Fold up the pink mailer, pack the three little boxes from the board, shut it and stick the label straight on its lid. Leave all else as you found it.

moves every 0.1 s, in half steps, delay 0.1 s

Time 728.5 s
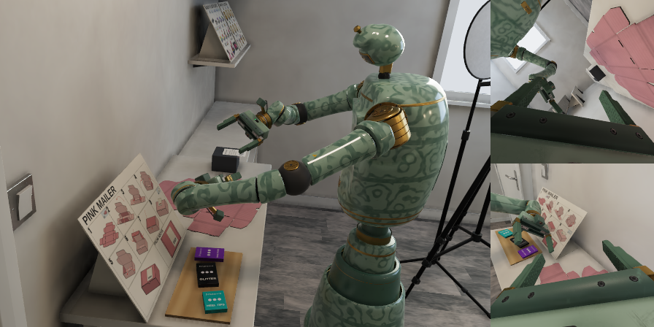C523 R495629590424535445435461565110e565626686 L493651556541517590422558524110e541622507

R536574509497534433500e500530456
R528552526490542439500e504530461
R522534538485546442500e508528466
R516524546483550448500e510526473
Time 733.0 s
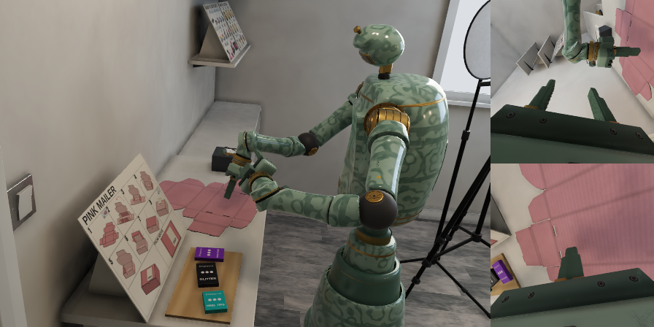C523 R496685600469593480528529592000e572646650 L511630558476492597448585494064e584622467

L437480484544474423500
L437488478548474417500
L439496475555474411500e507524510
L443508473560474408500e509528511
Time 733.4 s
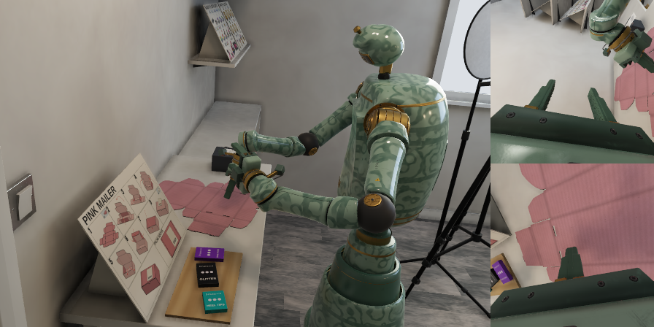C523 R496685600469593480528529592000e572646650 L498626555452484586502598519064e584624469

R502500501 L448522472565476404500e506526512
L456536473569478399500e506524512
L463548476574480395500
L477558481577480395500
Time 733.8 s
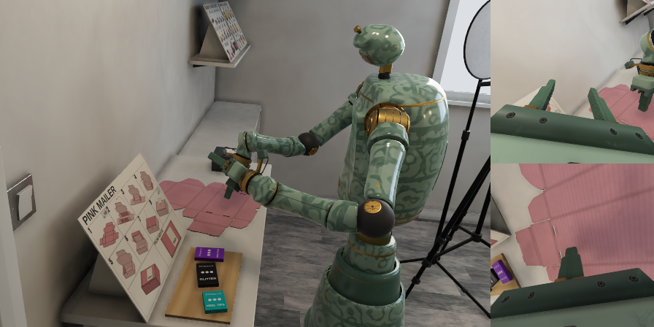C523 R496685600469593480528529592000e572646650 L486630549428492569555555563064e585629471

L491568489579478392500
L504574495579478392500e507526515
L518578503580478390500
L529578508579476389500
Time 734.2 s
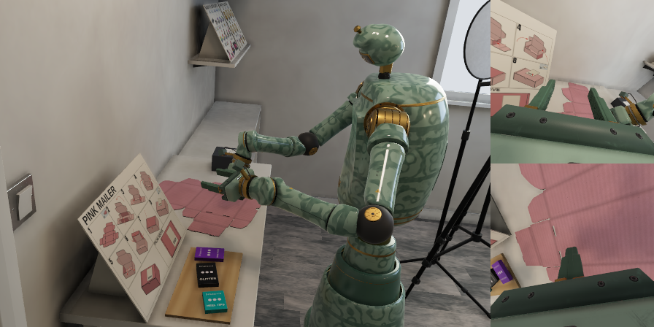C523 R496685600469593480528529592000e572646650 L484646546422521559545453576064e587635474

L544576515578476386500e506520512
L553568519576476385500e506518512
L561556522572478387500e505516511
L562538523565482394500e506514509
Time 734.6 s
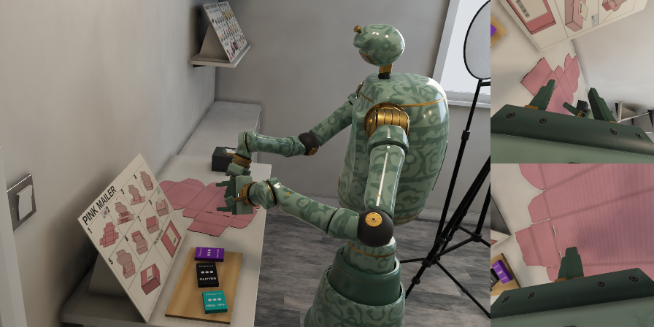C523 R496685600469593480528529592000e572646650 L492661549437544564480411541064e588639476

L563524526560484400500e506514509
L561510525557486405500e506512509
L558498522553490410500e506512509
L553486519548494417500e504512508
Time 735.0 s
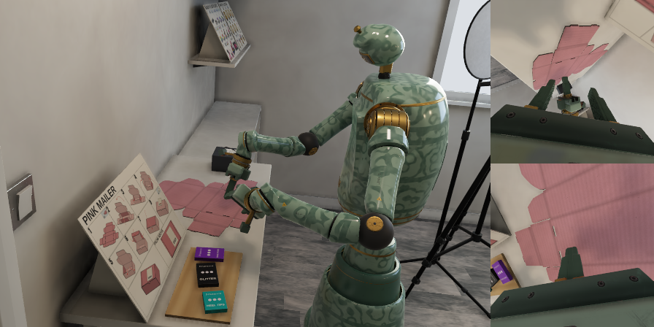C523 R496685600469593480528529592000e572646650 L505667554465549580418443498064e590642478

L548476515544498426500e505512506
L543470512539500432500e505510506
L539468508535502442500e505508506
L534468505531502448500e505508506
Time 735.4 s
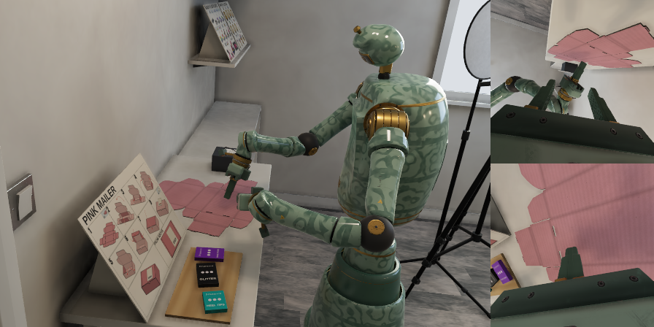C523 R496685600469593480528529592000e572646650 L516662557487534593401500486064e591644480

L526468502527504456500e502508507
L520470500523506462500e501506506
L516476499518506471500e501504506
L513480499514504478500e502504504
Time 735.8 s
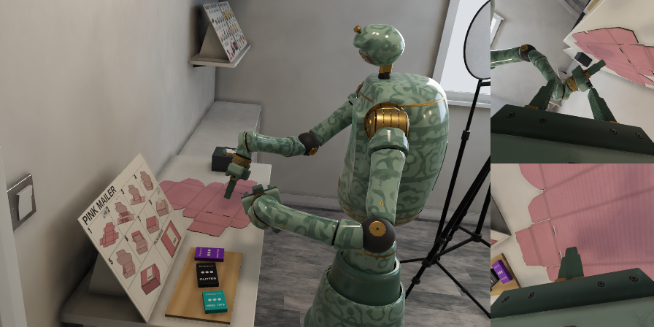C523 R496685600469593480528529592000e572646650 L522656558498518598407537491064e592646481

L510486500511502485500
L506492499506502492500
hold
L500498500501500498500
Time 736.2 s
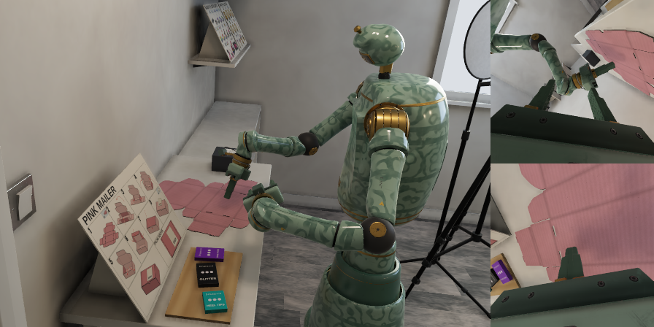C523 R496685600469593480528529592000e572646650 L524653558502510599412548497064e592646481

hold
hold
R504530495 L477522511496506495500
R505558489 L453542520497510488500
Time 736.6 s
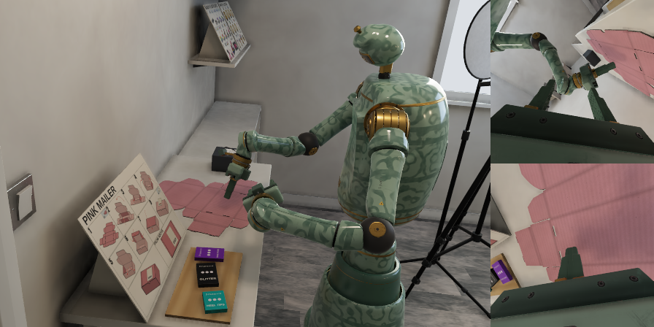C523 R496685600469593480528529592000e572646650 L524653557502509600413549497064e592646481

R504554491 L440548525496512485500
R502528497 L442548525495512484500
R506510499 L442550525493510485500
R516504499 L442550525493510485500
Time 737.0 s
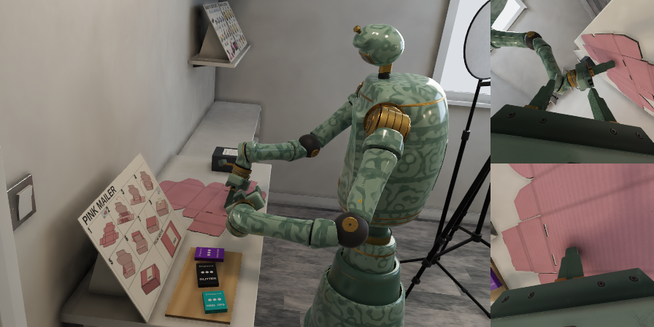C523 R497695598469593480528529592000e574647649 L512662562511511599419558503064e576648491

R542504496 L441550524493512485500
R571504495e542540521 L445546524493510485500
R584506494e550544524 L468526516494506491500
R588506495
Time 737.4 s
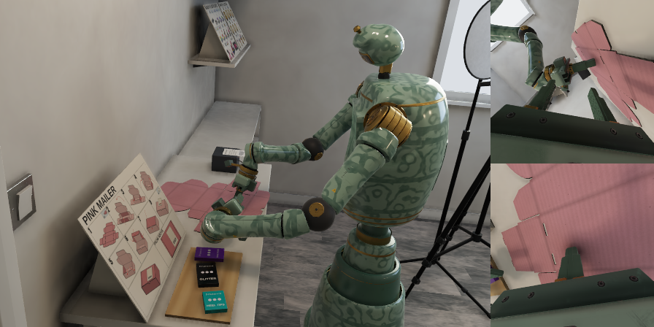C523 R504695597469593480528529592000e579652651 L500673567521512597426567507064e558645507

R588506492 L500502497
R583506491
R560506496 L500500500
R531504498
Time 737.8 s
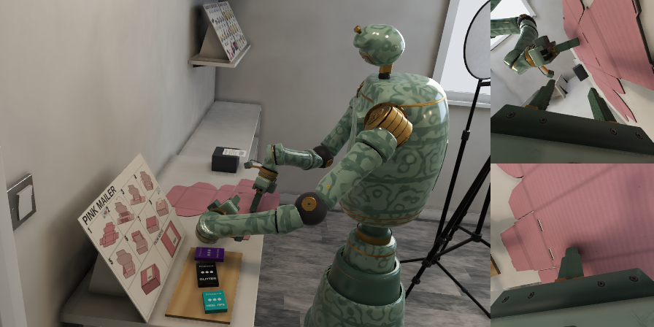C523 R522695596468593480528529592000e591661654 L499674567522514597427568507064e555644509

R516496499
R516486502
R530484517496496502500
R547488534494490508500
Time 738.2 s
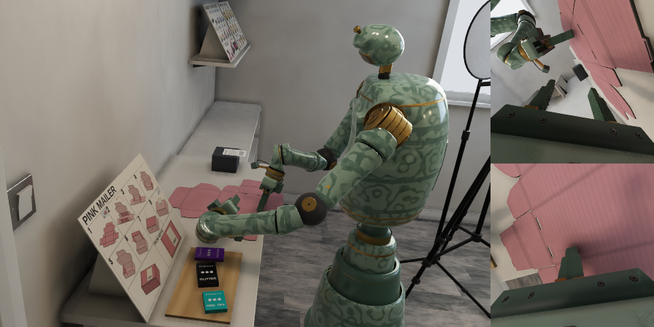C523 R527694595469593480528529592000e594663654 L498674567522514597427568507064e555645509

R557492544492488511500
R560494544490488510500e557510578
R558494542490488510500
R553496539491488509500
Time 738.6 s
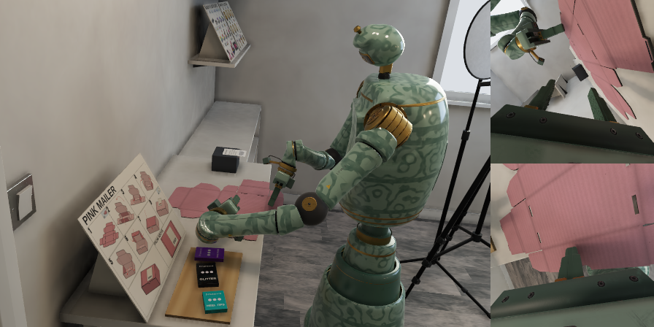C523 R539692605464589471517537591000e608666672 L499674567522514597427568507064e555644509

R531508525495492506500
R507522510498498503500
R499524502495502504500
R500522500492504507500
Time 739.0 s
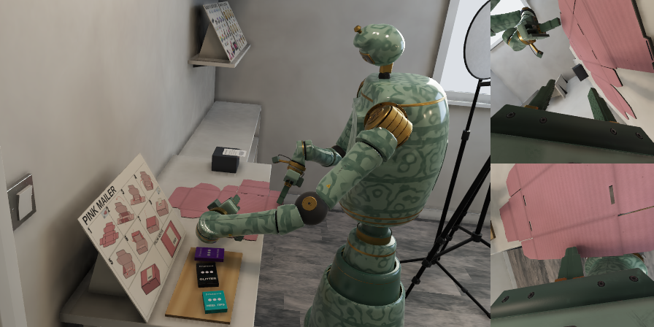C523 R544694609461586466511541591000e614666678 L499674567522514597427568507064e555644509

R506520499491504509500
R508520499491506509500
R508518499492506507500
R506518499492504507500
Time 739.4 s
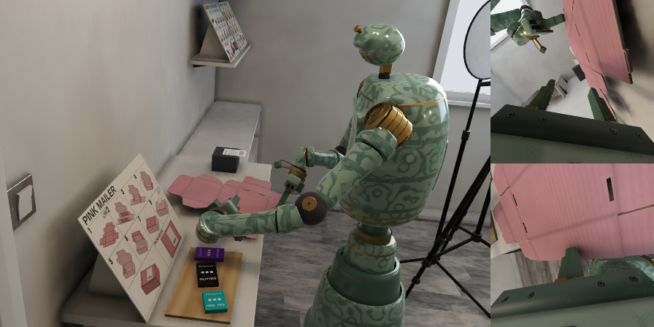C523 R545698609456582463512546588000e619666680 L499674567522514597427568507064e555644509

R504516498494502508500
R505514496494502508500
R504510498
hold
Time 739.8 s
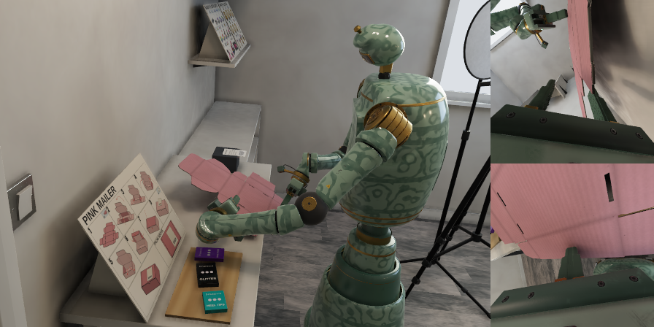C523 R546701608450577460511551585000e624666681 L499674567522514597427568507064e555644509

hold
hold
L483500530499502502495
L466502560496506502489
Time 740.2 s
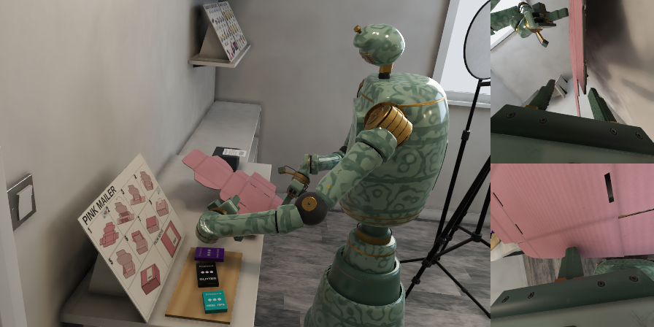C523 R546702608450577460511552585000e625666681 L499674567522514597427568507064e555644509

L467502570494508501500e449476584
L479502566494506501493e463480575
L494502565e486496547
L506502564497500500492e504512525
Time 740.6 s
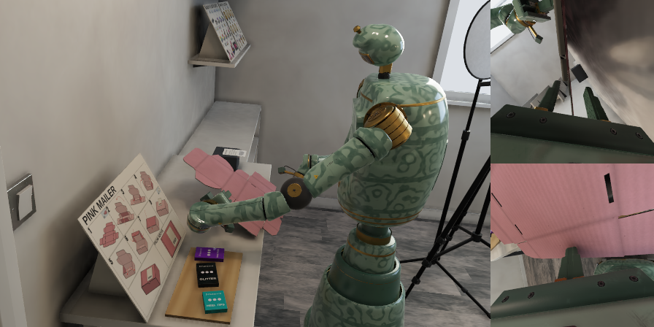C523 R546702608450577460511552585000e625666681 L492675581526516595427568508046e546640525

L513504564e510522517
L512504558500500500481e510518517
L507502538e506510512
L503500512500498500481e503504502
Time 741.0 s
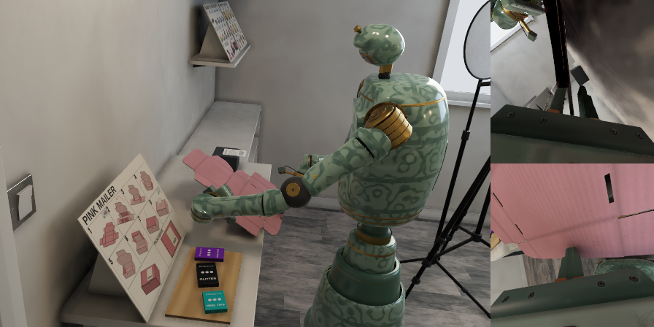C523 R546702608450577460511552585000e624666681 L494676594527517595427568508019e547643530

Le503502500
hold
L494504501
hold
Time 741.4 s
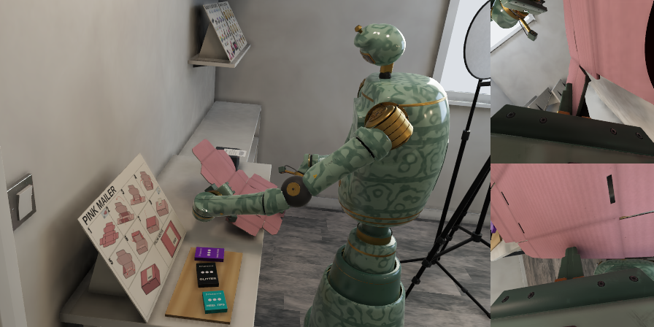C523 R547702608450576460511552585000e625666681 L495675596528516595428569509003e547643531

hold
R502498501 L496504499500496507500
R511470508498502499500 L502506494500496520500
R520442520496502499500 L508510486502496534500
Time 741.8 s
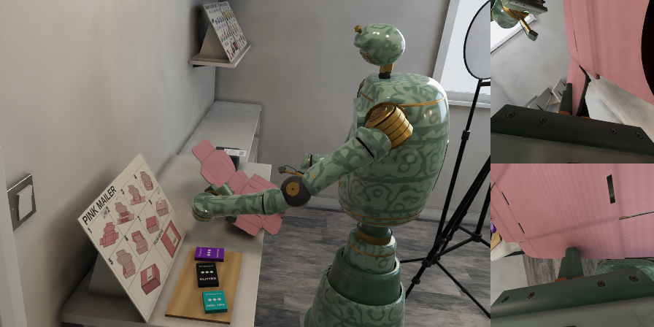C523 R547701608450576460511552585000e625666682 L495675596528516595428568510003e547643531

R510430537480500503500 L513510482502496538500
R489432556465498507500 L515510483501498536500
R475438568462494505500 L515512483501498533500
R467446572464490501500 L516512485499498532500
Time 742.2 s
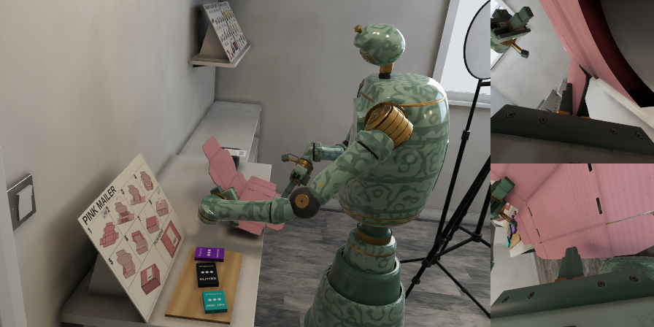C523 R548688616448569450510563577000e628661693 L498677593522518596414550510003e554649525

R461456573472486494500 L516514482499500532500
R457466573481484489500 L517514483498500530500
R455474571486482485500 L518514486499500529500
R455478561488482486500 L516514485499500529500
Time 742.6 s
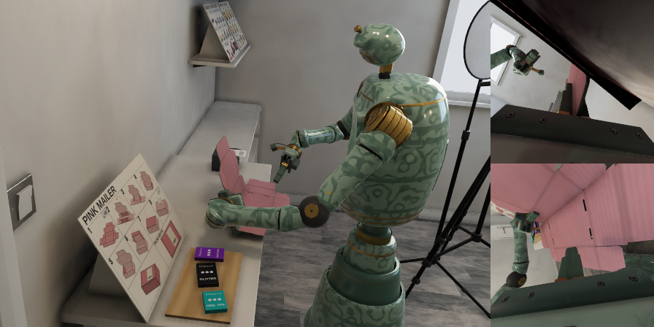C523 R541679631456559433506577564000e622645713 L501679590517519597405530510003e561653520

R452482549491488491500 L517516483499500529500
R447490536 L519516484497500528500
R445498524498498499500 L519520484496500526500
R451502516 L519522484496500526500
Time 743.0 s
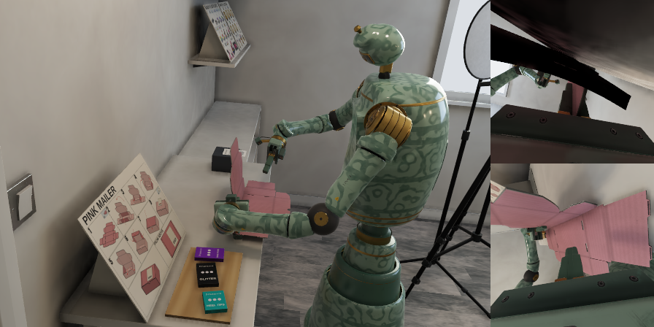C523 R529675643466558426506580559000e611639716 L506682587512518598401509510003e569658517

R471502509 L513516489
R490502503
R499500502
L502506497493502502500
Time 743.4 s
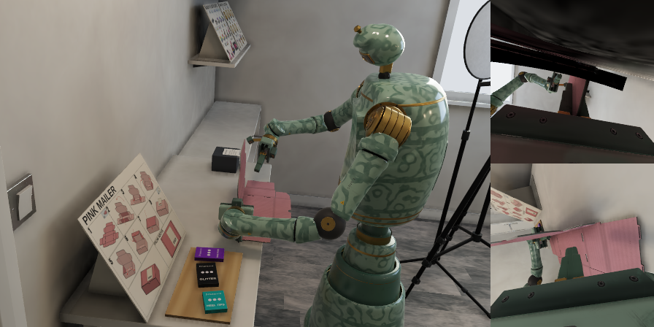C523 R524676645467557425506580559000e608639714 L508683586510518598400501510003e571659516

hold
hold
R459502502 L500506497
R418506504 L500508497
R406512500500498500500
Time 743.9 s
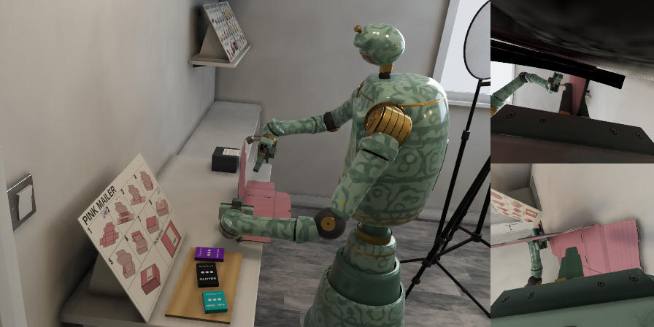C523 R520676645466557425506580559000e606640713 L508683586510518598400500510003e571659516

R419520495
R453540480502500501500
R487556471
R529546481503502502500
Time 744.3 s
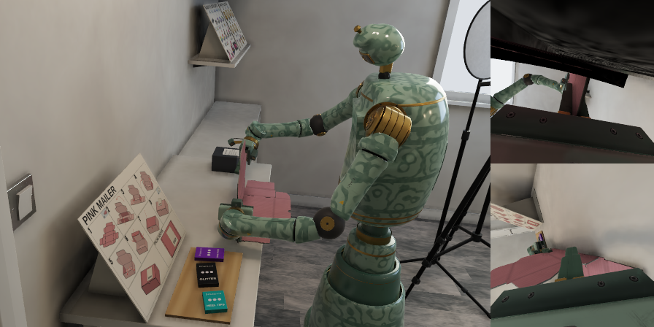C523 R504683643468557425505581559000e592644701 L507684586510518598401500510003e571659517

R558524498503504502500
R570508496505510506500
R567500480506512509500
R555494458507512510500
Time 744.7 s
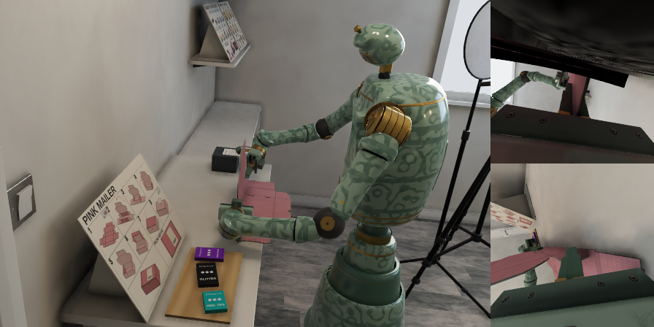C523 R513688642463558428506579561000e601646705 L507684586510518598401500510003e571659517

R538490441507512510500
R514490433506514512500
R491490434506514512500
R468494445505514511500
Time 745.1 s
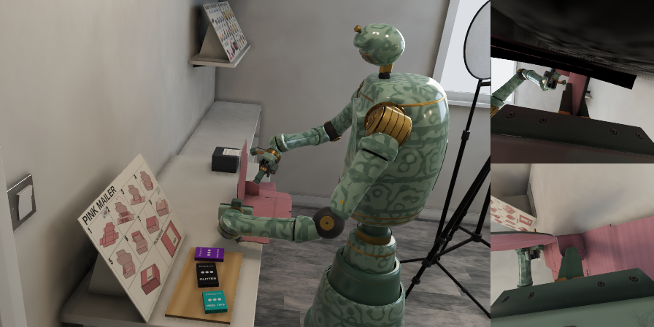C523 R521686630451559435506576565000e608649705 L508684586511518598401500511003e571659517

R459498458506512509500
R471500479
R490492493
R514460498
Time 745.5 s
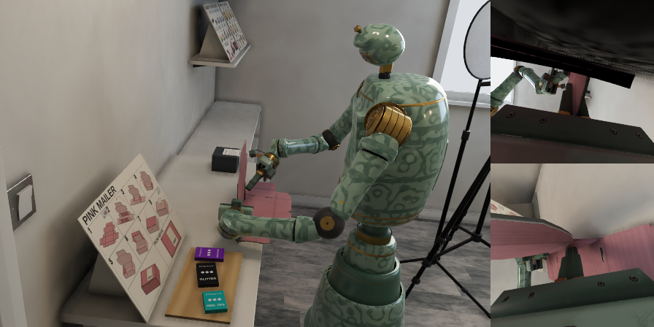C523 R515686621443558441506574567000e605655695 L507684586510518598401500510003e571659517

R538434495500502503500
R571456497502504504500
R599494500505508506500
R610516501504510508500
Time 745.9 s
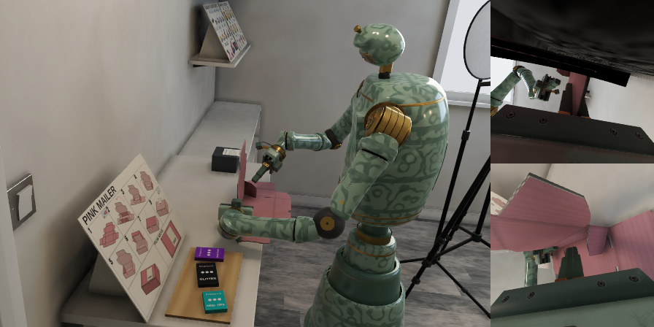C523 R525676621441557444506573568000e615656698 L507684586510518598401500510003e571659517

R613518501504510508500
R607522499506510509500
R598530492506510509500
R583548478509510509500
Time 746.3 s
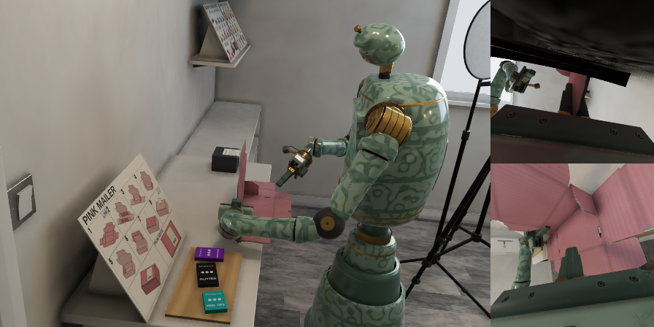C523 R546680621434556450507571570000e635658697 L507684586510518598401500510003e571659516

R565564466513510509500
R543574457511508508500
R522574457510506507500
R499572454505504504500
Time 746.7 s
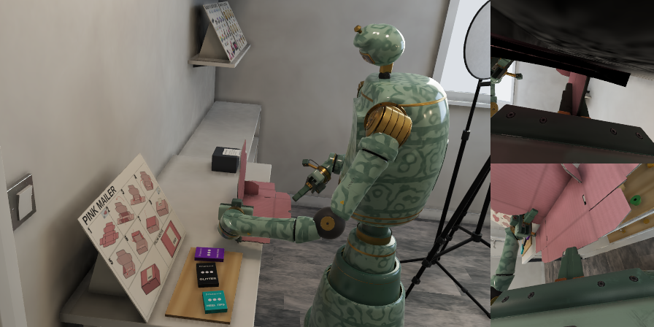C523 R560693614427554458507566575000e655661684 L507684586510518598401500510003e571659516

R484564451
R471542442
R463518436e462526437
R459506431e456524435
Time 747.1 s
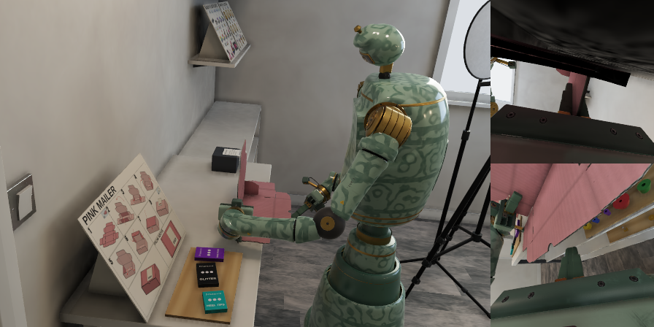C523 R557706603426554460507565576000e654665669 L507684586510518598401500510003e571659516

R462502433e458516439
R476500458
R492498487
hold
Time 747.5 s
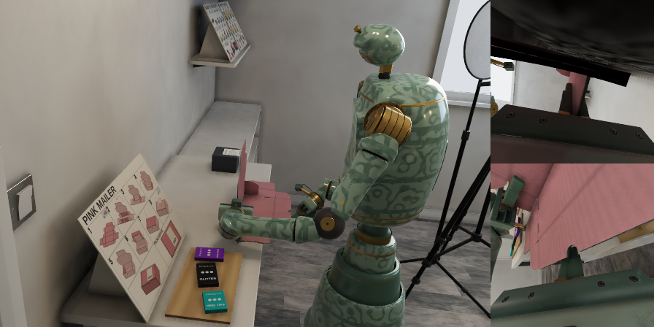C523 R550707590426554461507565576000e647669657 L507684586510518598401500510003e571659516

hold
R506474499498500499500 L503506500
R511448498495498496500 L503508500
R508436499489494492500
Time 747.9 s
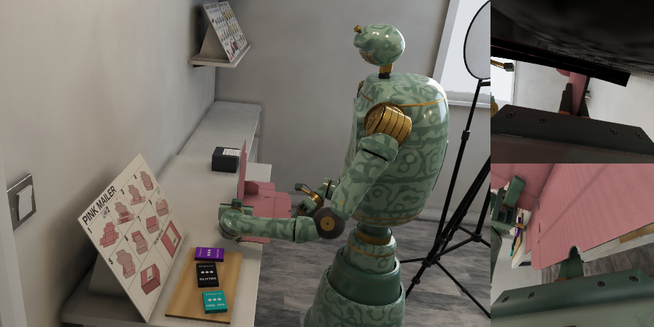C523 R550705590426554460507565576000e647669657 L507684586510518598401500510003e571659516

R503438500485490489500
R492438501484486488500e455506541
R482438501485486489500e442506539
R469446502494488491500
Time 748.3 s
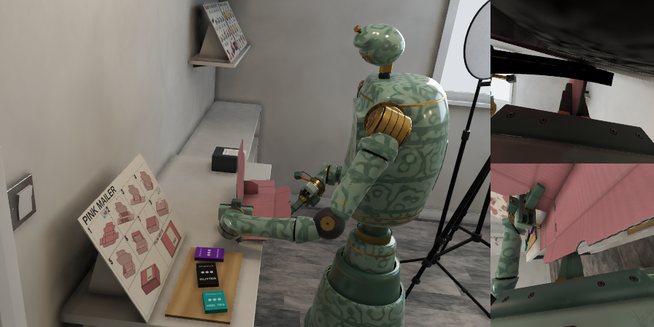C523 R551692590433555451507571570000e643669663 L507684586510518598400502509003e571659516

R456456503502492494500
R443470503511496495500 L504506498
R438484504518498499500
R441502506523502499500
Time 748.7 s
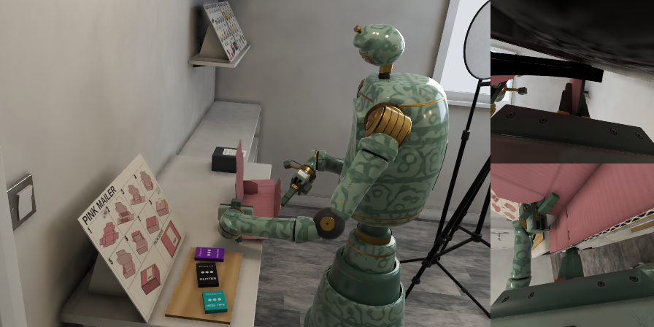C523 R543683590440560447507570571000e629670664 L507684586510519598400501509003e571659516

R445516507524504500500
R451524506526502502500
R458528504523502502500
R476532502514502501500e478498494
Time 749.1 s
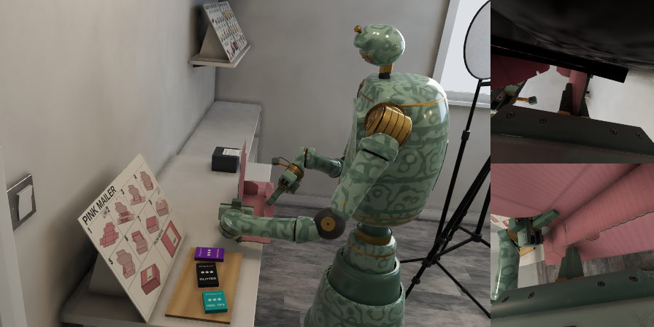C523 R532686591440568459508557582000e618670658 L507684586509519598400500510003e571659516

R492534504
R498534503
hold
hold
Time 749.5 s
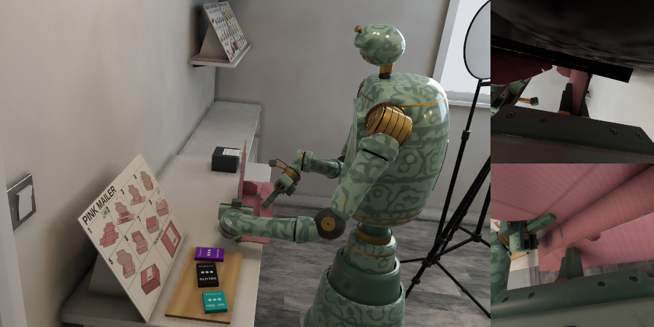C523 R530688592438569462507553585000e616670658 L507684586509519598400498509003e571659516

hold
hold
hold
hold
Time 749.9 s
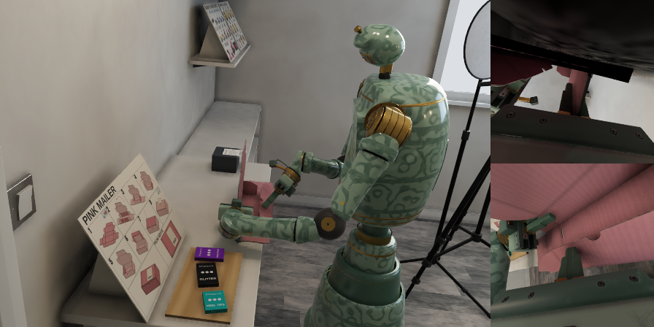C523 R530689592437568463507553585000e616670658 L507684586509519598400499509003e571659516

hold
hold
hold
hold
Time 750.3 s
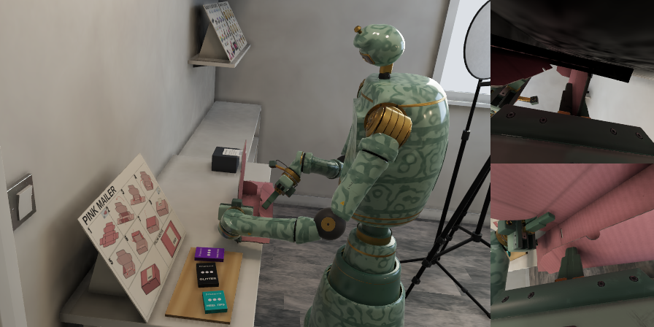C523 R530689592438569463507553585000e616670658 L507684586509519598400499509003e571659516

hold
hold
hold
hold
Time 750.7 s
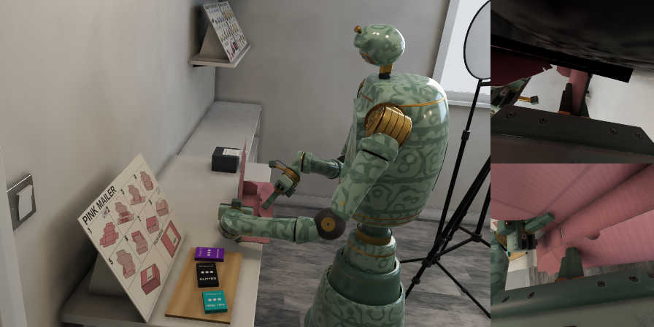C523 R529689592438569463507553585000e616670658 L507684586509519598400499509003e571659516

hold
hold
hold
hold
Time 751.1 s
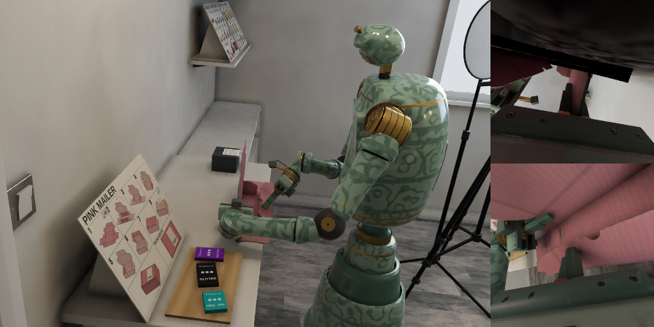C523 R529689592438569463507553585000e616670658 L507684586509519598400499509003e571659516

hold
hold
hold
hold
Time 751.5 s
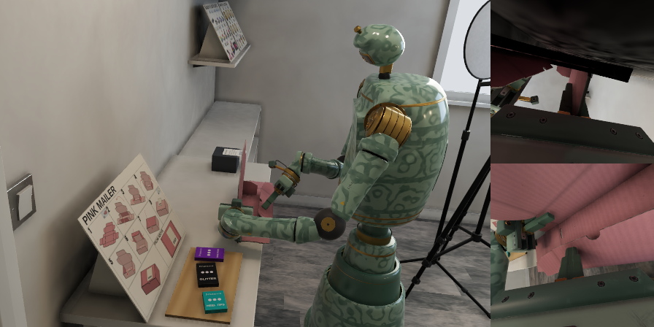C523 R529689592438569463507553585000e616670658 L507684586509519598400499509003e571659516

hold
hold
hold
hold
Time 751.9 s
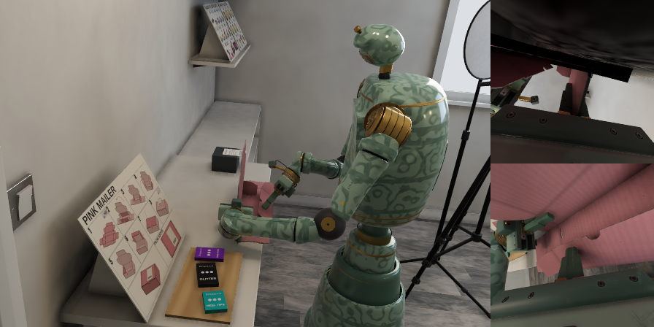C523 R529689592438569463507552585000e616670658 L507684586509519598400499509003e571659516

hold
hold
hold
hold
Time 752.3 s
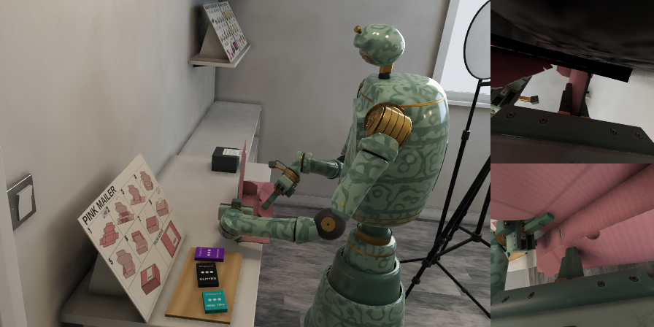C523 R529690592438569463507552585000e616670658 L507684586509519598400499509003e571659516

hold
R502520504
R502522504
R502524504
